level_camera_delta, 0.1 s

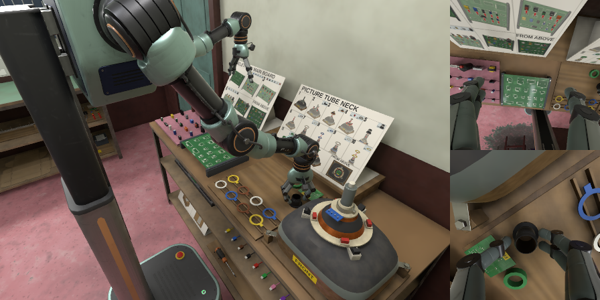R 243 720 723, 0 100 0, -100 0 -4, 44, tips 0 -31 146, 12 30 146, -12 30 146. L 58 401 1215, 0 100 0, 58 0 -81, 126, tips 0 75 145, 12 -74 147, -12 -74 147. Base. Camera 760, -2 56 83, 100 4 0

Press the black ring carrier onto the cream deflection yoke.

R501500500500500500501t500500500i500500500m500500500 L500500499 B500500500
